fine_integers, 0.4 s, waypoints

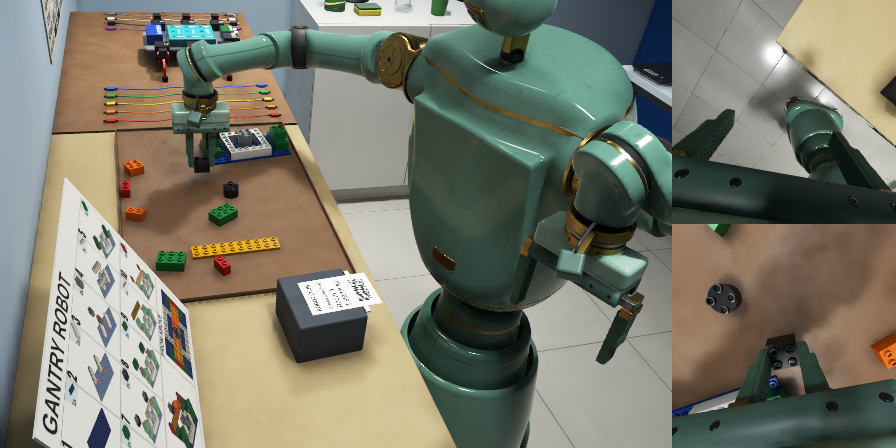R 427 -469 870, 1 1 -100, 94 -33 1, 31. L 360 355 1058, 0 0 -100, 9 -100 0, 110. Base. Camera 942 636 1563, -52 -64 -57, -81 58 9
42685,-46924,86994,25638,18121,252,3062,35959,35523,105783,-31366,-1463,-14,11000,0,0,0

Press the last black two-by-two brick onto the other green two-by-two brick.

27402,-51074,90627,24496,19640,138,25,35968,35547,105773,-31359,-1461,-20,11000,0,0,9
